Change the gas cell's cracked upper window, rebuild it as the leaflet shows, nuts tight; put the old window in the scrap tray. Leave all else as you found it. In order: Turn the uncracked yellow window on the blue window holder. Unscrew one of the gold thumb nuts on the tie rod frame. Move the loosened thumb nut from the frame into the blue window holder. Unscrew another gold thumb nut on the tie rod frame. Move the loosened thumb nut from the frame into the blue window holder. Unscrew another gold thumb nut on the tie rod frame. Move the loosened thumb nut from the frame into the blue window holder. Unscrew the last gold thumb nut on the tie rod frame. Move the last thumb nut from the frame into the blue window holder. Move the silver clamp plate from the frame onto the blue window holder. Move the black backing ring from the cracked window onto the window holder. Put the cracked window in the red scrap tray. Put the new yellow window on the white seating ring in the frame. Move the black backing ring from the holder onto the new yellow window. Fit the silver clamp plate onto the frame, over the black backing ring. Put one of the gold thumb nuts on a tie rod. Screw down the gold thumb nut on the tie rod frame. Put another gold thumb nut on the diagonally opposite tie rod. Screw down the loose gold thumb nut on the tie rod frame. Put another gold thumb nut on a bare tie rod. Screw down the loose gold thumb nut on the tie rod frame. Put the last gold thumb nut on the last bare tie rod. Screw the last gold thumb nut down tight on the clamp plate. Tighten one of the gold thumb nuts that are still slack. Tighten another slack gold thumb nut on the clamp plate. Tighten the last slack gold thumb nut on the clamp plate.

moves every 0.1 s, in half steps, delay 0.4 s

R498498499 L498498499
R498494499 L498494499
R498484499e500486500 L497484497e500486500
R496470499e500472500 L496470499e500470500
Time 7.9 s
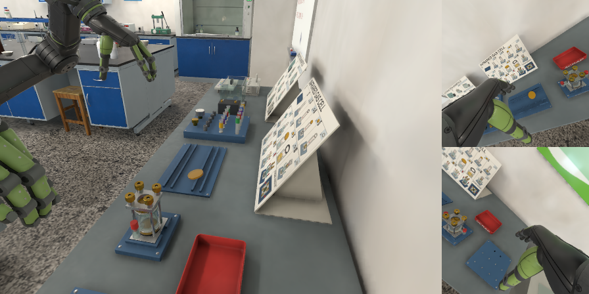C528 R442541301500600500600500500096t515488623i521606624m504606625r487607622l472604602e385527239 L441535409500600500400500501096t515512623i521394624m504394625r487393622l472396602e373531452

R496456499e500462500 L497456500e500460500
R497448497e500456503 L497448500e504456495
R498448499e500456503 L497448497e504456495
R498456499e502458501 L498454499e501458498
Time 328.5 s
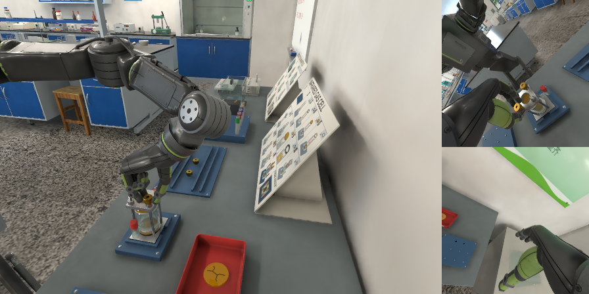C528 R428508259500600500591500458096t515488623i521606624m504606625r487607622l472604602e351494226 L466580350488599491596509473018t515470624i524437626m506438625r490457556l478459551e442524393

L498498499
hold
Lr500500502l500500502
hold
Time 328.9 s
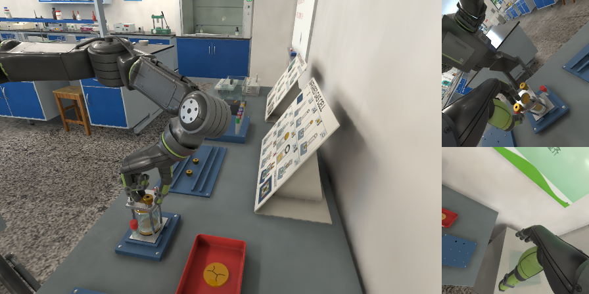C528 R428508259500600500591500458096t515488623i521606624m504606625r487607622l472604602e351494226 L466580350488599491596509473026t515474624i524433626m506433625r490460561l478460555e442524393

hold
L497494503500478500500l501500501
Re502500501 L496492505500450500500e499498538
L496492505501422498500e493498573
Re500500500 L496492505501400498500l500501501e485496600
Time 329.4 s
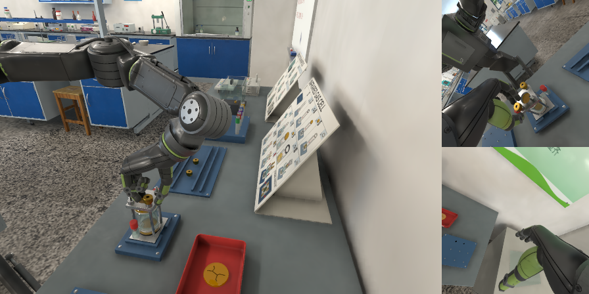C528 R428508259500600500591500458096t515488623i521606624m504606625r487607622l472604602e351494226 L466581349488599491596509473025t515473624i524433626m507433625r490460566l478460558e442524392

L495494503500390500500e472498618
L495496503497388500500
Re502500501 L493496502497388500500e453492615
L494496500498390499500
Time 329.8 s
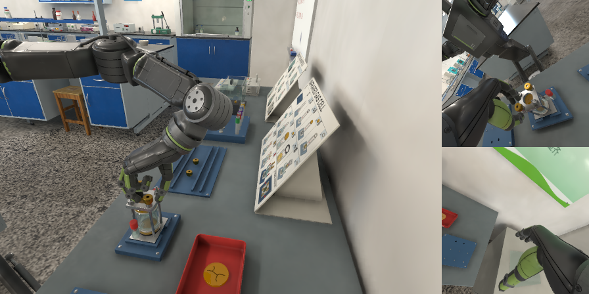C528 R428508259500600500591500458096t515488623i521606624m504606625r487607622l472604602e350494226 L466580349494599489598508516025t515473624i524433626m507433625r490460566l479460559e440523408

L494494498498402499500
L494496498498418499500e464478551
L496498499498426499500
L497496497498434499500
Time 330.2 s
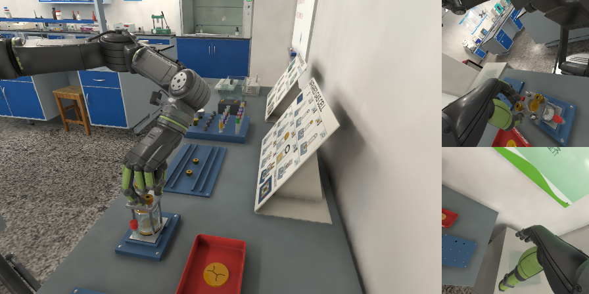C528 R428508259500600500591500458096t515488623i521606624m504606625r487607622l472604602e350493227 L466580350504599488553508584025t515473624i524433626m507433625r490460566l479461560e430521432

L495496496498442499500
L494498498500446500500
L494498498500446500500e498504506
L495498496500442500500e504524501
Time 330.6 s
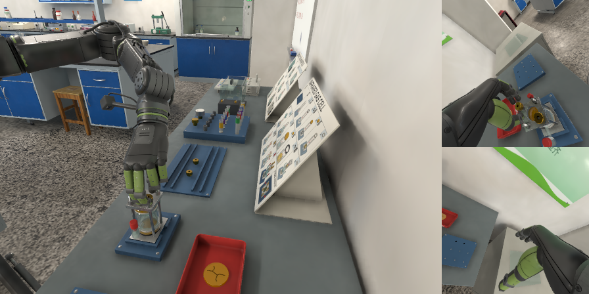C528 R428508259500600500591500458096t515488623i521606624m504606625r487607622l472604602e350494227 L466579350511599493494508600025t515473624i524433626m507433625r490460566l479461560e423517441

L498498499500436500500
L500496497498432499500
L498496496500426497500
L498498496501412498500
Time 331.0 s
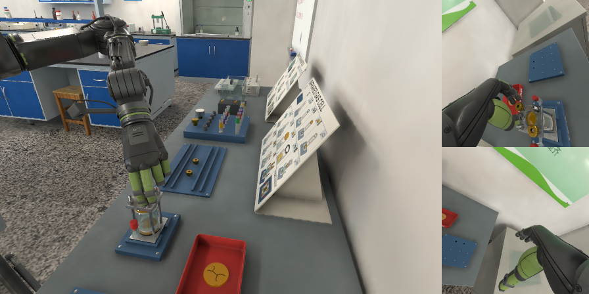C528 R428508259500600500591500458096t515488623i521606624m504606625r487607622l472604602e350493227 L465580350513599498455508589025t515473624i524433626m507433625r490460566l479461560e422518442

L500496494500400500500
L500496494500392500500
L500498497503390500500e548496380
L498500496503388500500e538490377
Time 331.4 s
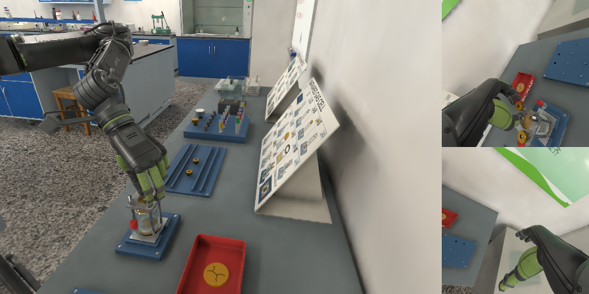C528 R428508259500600500591500458096t515488623i521606624m504606625r487607622l472604602e350493227 L465580350512599505416508553025t515473624i524433626m507433625r490460566l479461560e429519433

L497500497503388500500e524466378
L498500499503388503500e509438383
L502500501503388503500e496438391
L502500501503386500500e492460406
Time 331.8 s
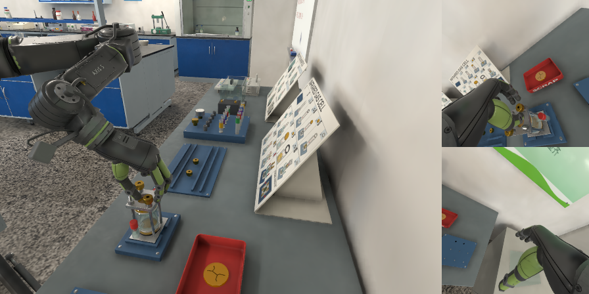C528 R428508259500600500591500458096t515488623i521606624m504606625r487607622l472604602e350494227 L465580350505599512403508476025t515473624i524433626m507433625r490460566l479461560e439518410

L502498501501400498500t500495500i499507499m500505500e495490432
L502498501500434500500e496498459
L499502504499466502500i500506500m500505500
L497498503t500496500i500504500m500505500e499498486
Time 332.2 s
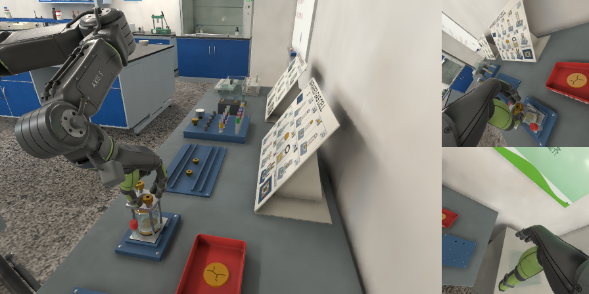C528 R428508259500600500591500458096t515488623i521606624m504606625r487607622l472604602e350494227 L465580349495599513444508417025t515473624i524433626m507433625r490460566l479461560e440509392

L497498500500498500500t500498500i500502500m500505500
L497498500t500499500m499500500
Lt501493497i499505498m499502498r500499499l500500499
L499498502500510500500t501486495i499508497m499505497r500500497l501500497
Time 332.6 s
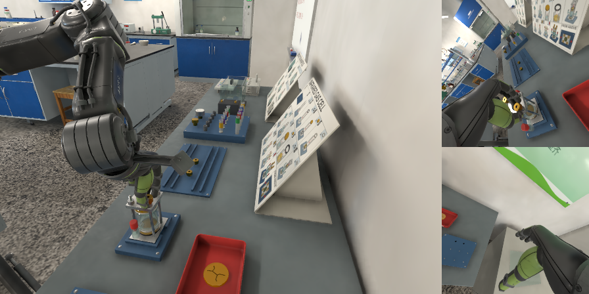C528 R428508259500600500591500458096t515488623i521606624m504606625r487607622l472604602e350494227 L465581349489599509495508400015t515469624i524439625m507438625r490460566l479461560e439507382

L497498500500536500500t501485495m500506497
L496496502500566500500t500490497i499506498m500504498r500500497l501499497
L496496502500592500500r500500497l501499497e494468537
L496498502498608499500t501489497i498507498m500505498r500500497
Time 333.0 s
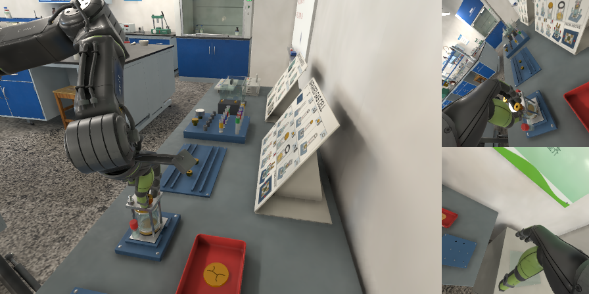C528 R428508259500600500591500458096t515488623i521606624m504606625r487607622l472604602e350493227 L465581349489599509494509401012t515467624i524440625m506440625r490460566l478461559e439506382

L495498503500616500500t501487496i498508498r500500497l500500498
L495498503500616500500t501485495i498509497m500506498r500500497l500500498e496510605
L495498503499616502500l500500498e492540631
L496498505499616502500r500499498l500499498e478544642
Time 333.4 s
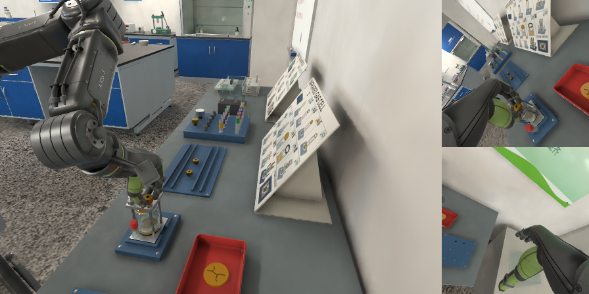C528 R428508259500600500591500458096t515488623i521606624m504606625r487607622l472604602e350493227 L465581349496599514443509419011t515467624i524440625m506441624r490460562l479460555e438501390

L498498506498616499500
L498498506498610499500
L498496506498594499500r499499499l500499499e455516585
L499498504499580502500
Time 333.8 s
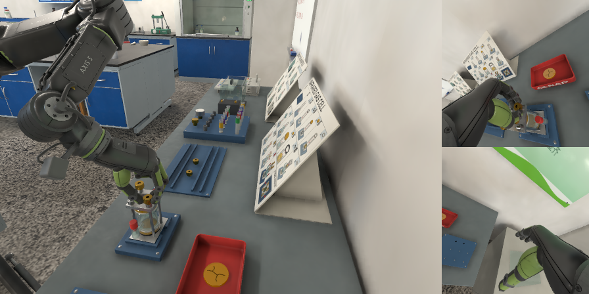C528 R428508259500600500591500458096t515488623i521606624m504606625r487607622l472604602e350494227 L465581349507599512401507493011t515466624i524440625m506441625r491460559l479460553e435505416

L499500504499570502500
L500500503499560502500r500499499
L500498503499550502500
L502498504499544502500e497500503
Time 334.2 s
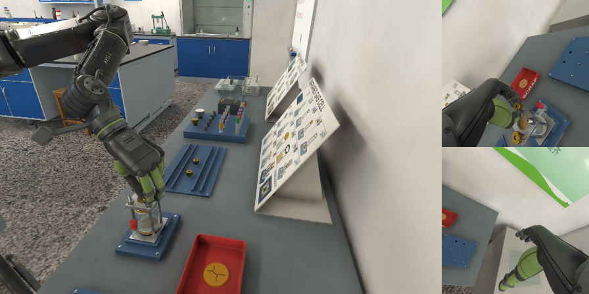C528 R428508259500600500591500458096t515488623i521606624m504606625r487607622l472604602e350494227 L465581350513599505420508559011t515466624i524440625m506441625r490459558l479459552e427509433

L500498503500544500500e502520504
L500498503500546500500e503540508
L500498503500552500500e509552502
L500498503500560500500
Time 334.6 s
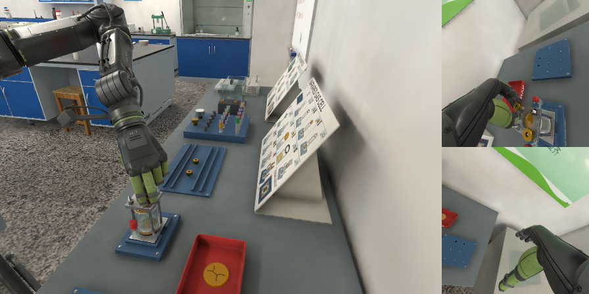C528 R428508259500600500591500458096t515488623i521606624m504606625r487607622l472604602e350494227 L465581350513599497459508591011t515466624i524440625m506441625r490458556l478459551e423508439

L499498502500562500500
L499498502500570500500t500486496r500499499
L500498500500586500500
L500498500500602500500
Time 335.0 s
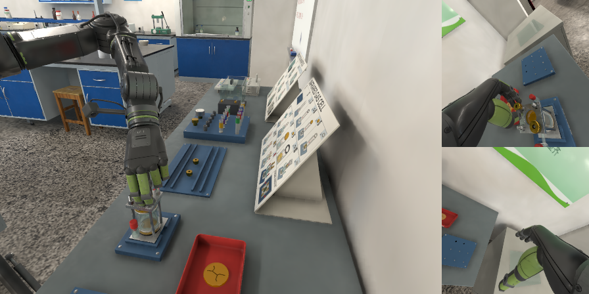C528 R428508259500600500591500458096t515488623i521606624m504606625r487607622l472604602e350494227 L465581350511599493494508600011t515466624i524440625m506441625r490458556l478459551e424517439

L500498500498612499500e553514393
L501498498500616500500
L500498497500618500500e538502364
L497498497501612498500
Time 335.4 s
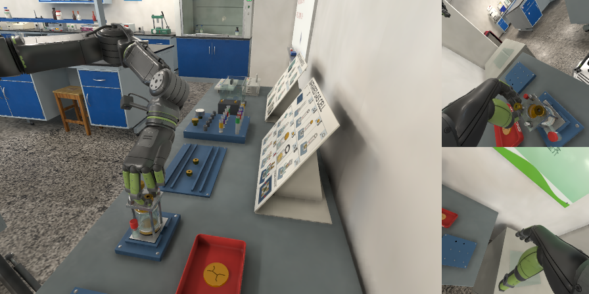C528 R428508259500600500591500458096t515488623i521606624m504606625r487607622l472604602e350494227 L466581350505599487550509586011t515466624i524440625m506441625r490457556l478459551e432522427

L497496497501594498500
L498496499503572500500t501490497i499506498m500504498
L497496500503540497500t500497499i500502499m500501499
L497498500503516497500t500501500i500499500m500499500
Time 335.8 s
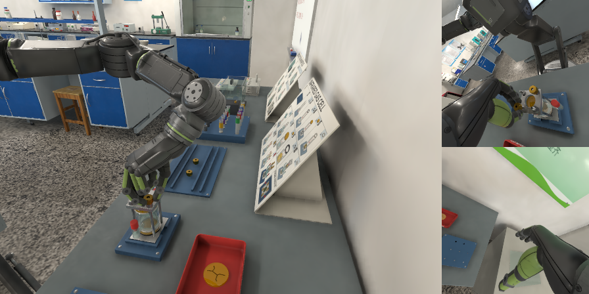C528 R428508259500600500591500458096t515488623i521606624m504606625r487607622l472604602e350494227 L466581349493599486598510517011t515466624i524440625m506441625r490457556l478459551e441523402

Lt499503500i500497500m500496500
Lt500505500i500495500m500494500r500500501
Lt500505500i500494500m500494500r500501502l501502503
Li500496500r500502506l500502505
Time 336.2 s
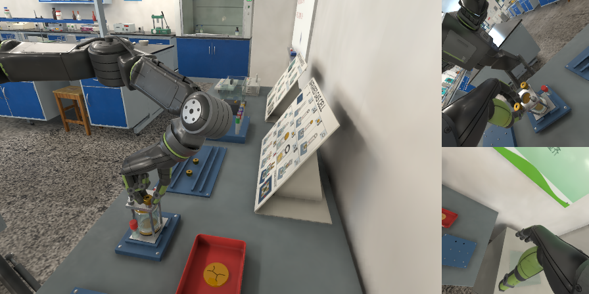C528 R428508259500600500591500458096t515488623i521606624m504606625r487607622l472604602e350493227 L466581349488599491596509474012t515468624i524440625m506440625r490457556l478459551e442523393

Re503504500 L497496503500494500500t500501500r500501504l500501504e500494500
L497494503500474500500l500500502e498494517
L498492506501450498500r500502503l500500502
L496492505500420500500r500502504
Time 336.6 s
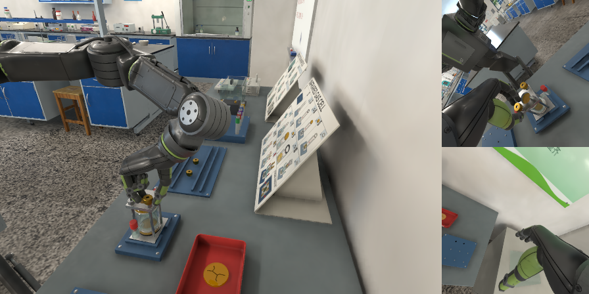C528 R428508259500600500591500458096t515488623i521606624m504606625r487607622l472604602e350493227 L466581349488599491596509473022t515472624i524435625m506435625r490458557l479459552e442523392

L495492506500398500500e482498606
L495494506498390499500l501500502e473488617
L495496503498388499500r500499501
L494496500498388499500r500499501
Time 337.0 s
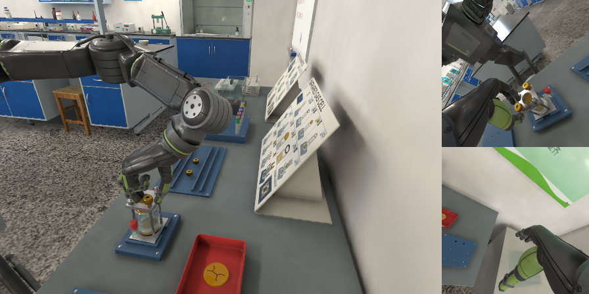C528 R428508259500600500591500458096t515488623i521606624m504606625r487607622l472604602e350494227 L466580349491599490600509500025t515473624i524433625m506433625r490460562l478460556e441523402

L496494499498392499500r500499501l500500501e451488593
L493496499497406500500
L494498498497420500500
L497498497498428499500e474472533
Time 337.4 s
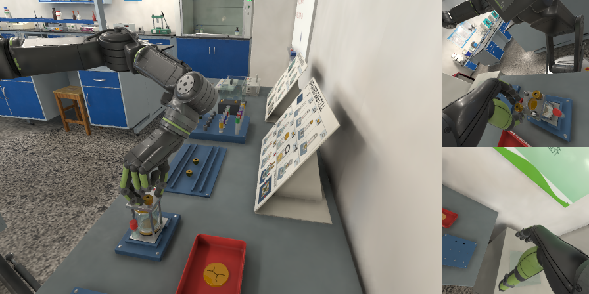C528 R428508259500600500591500458096t515488623i521606624m504606625r487607622l472604602e350494227 L466580350502599487568508573025t515473624i524433625m506433625r490460565l479461558e432521427

L496498499500436500500
L494496498500444500500
L494500498500448500500
L494496498498448499500e497504503
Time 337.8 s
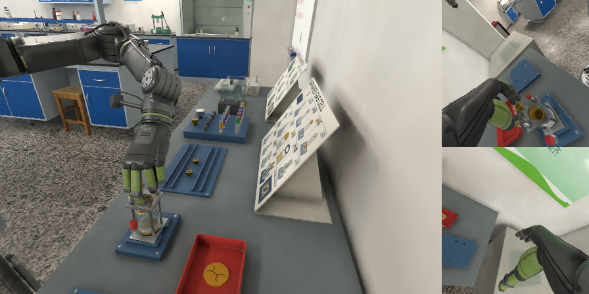C528 R428508259500600500591500458096t515488623i521606624m504606625r487607622l472604602e351494227 L465580350510599491506508599025t515473624i524433625m506433625r490460566l479461559e424517439

L494496498500444500500e502528504
L498498499500438500500
L501498498501434498500
L501496496500426497500
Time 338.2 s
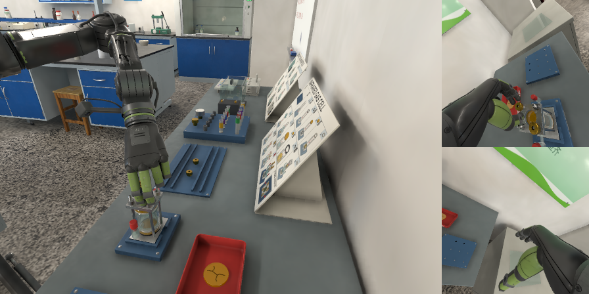C528 R428508259500600500591500458096t515488623i521606624m504606625r487607622l472604602e351494227 L465580350512599496465508593025t515473624i524433625m506433625r490460566l479461559e422514441

L500496494498412499500
L500496494500400500500
L498498496503394500500
L498500496503390500500e549494376
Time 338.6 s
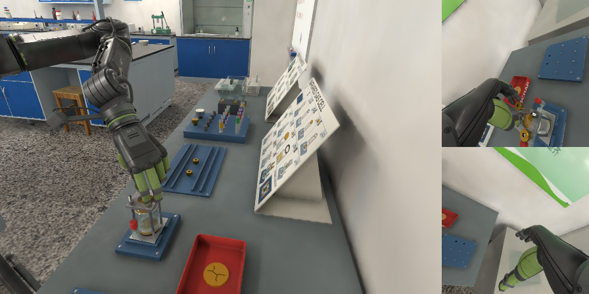C528 R428508259500600500591500458096t515488623i521606624m504606625r487607622l472604602e351494227 L465580350513599503426508567025t515473624i524433625m506433625r490460566l479461559e426517437

L500498497503388500500
L498498499503388500500e524478381
L497502500503388503500e508446380
L500500500502388501500e498444390
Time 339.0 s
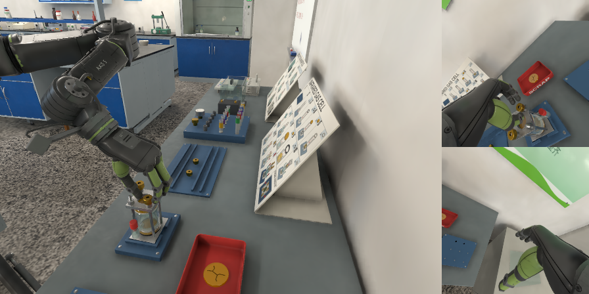C528 R428508259500600500591500458096t515488623i521606624m504606625r487607622l472604602e351494227 L465579350509599510401508509025t515473624i524433625m506433625r490460566l479461559e434517422

L502500501502388501500e493466407
L502500501500398500500t500495500i500505500m500504500
L500500500500430500500e500512460
L497502503502462501500t500495500i500505500m500504500
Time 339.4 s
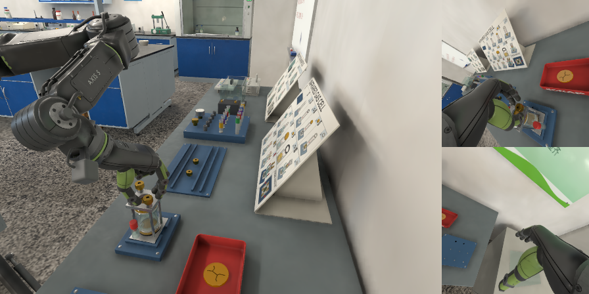C528 R428508259500600500591500458096t515488623i521606624m504606625r487607622l472604602e350494227 L465580349497599513434508425025t515473624i524433625m506433625r490460566l479461559e440508392

Lt500496500i500505500m500504500
Lt500498500i500505500m500504500
L499498502t500501500i500505500m500504500
Lt500498499i499502499m501500500
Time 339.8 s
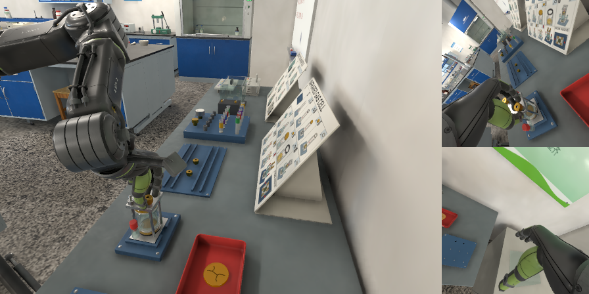C528 R428508259500600500591500458096t515488623i521606624m504606625r487607622l472604602e350494227 L465581349489599510492509401017t515469624i524438625m506437625r490460566l479461559e440509383

L499500502498508499500t501491498i499504499m500502499r500500499e498492496
L497500500498532499500t502484495i498506497m500504497r500500497l500500497
L497498500500562500500t502481494i498508497m499507497l501500497
L496498502500590500500t501486496i499507497m500505498r500500497
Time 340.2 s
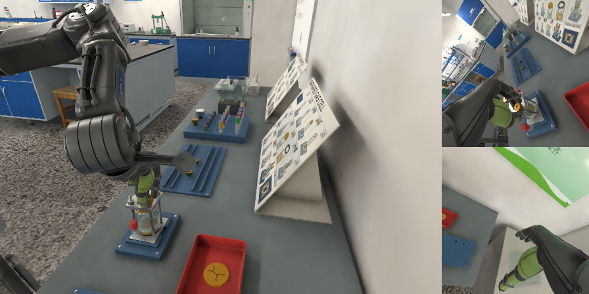C528 R428508259500600500591500458096t515488623i521606624m504606625r487607622l472604602e350494227 L465581349489599510495509401014t515469625i524441626m506441625r490460566l479461559e440509383

L495498503500608500500t501488496r500500497l501499498e492466552
L496498505500616500500t501486496i499509498m500506498l500500498
L495498503500616500500t501484495i498509497m499507497r500500497l500500498e494500598
L496498505500616500500r500500497l500500498e492532623
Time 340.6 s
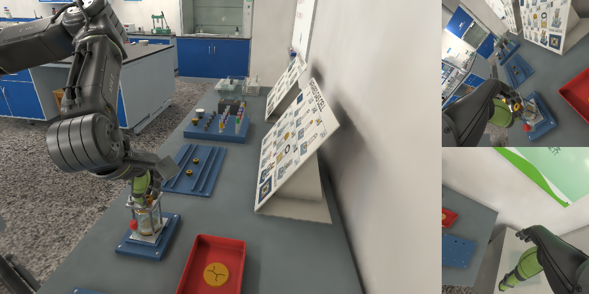C528 R428508259500600500591500458096t515488623i521606624m504606625r487607622l472604602e350494227 L465581349492599511471509405011t515466624i524440625m506441624r490460563l479460557e439506385

L496498505499616502500l500499498e479546640
L498498506497616500500m500506497r500499498l500499498
L498498506498610499500
L498498506498596499500
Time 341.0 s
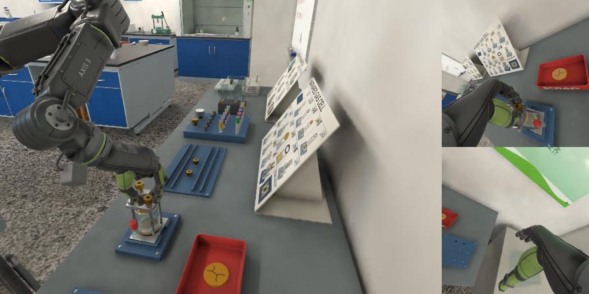C528 R428508259501600500591500458096t515488623i521606624m504606625r487607622l472604602e350494227 L465581349504599514405508469010t516466624i524440626m506441625r491460560l479460554e437503408

L499498504499580502500i498510496r499499499l500499499
L499500504499572502500e473498537
L500498503499562502500
L502498504499552502500t500485495i498510497r500499499
